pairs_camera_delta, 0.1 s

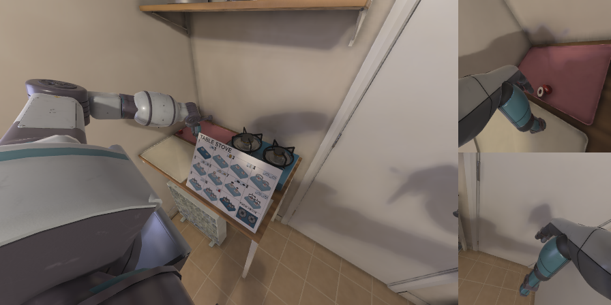R 651 220 416, 0 74 67, 71 -47 52, 119, tips 21 -14 152, 30 130 154, 6 130 154. L -207 -89 995, 0 80 59, 31 56 -76, 51, tips 22 -9 153, 21 -107 154, 9 -54 93. Base. Head 45 42. Camera 688, 0 -74 -67

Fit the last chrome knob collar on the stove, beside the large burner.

R: position x=+0 y=+0 z=+0 index index_x=+0 index_y=+0 index_z=+0 middle middle_x=+0 middle_y=+0 middle_z=+0 | L: position x=-1 y=-1 z=+4 rotation rx=-0.5 ry=+2.9 rz=+2.0 grip=-1 thumb thumb_x=+0 thumb_y=+0 thumb_z=+0 index index_x=+0 index_y=+0 index_z=+0 middle middle_x=+0 middle_y=+0 middle_z=+0 | base forward=+0 left=+0 turn_left=+0.0
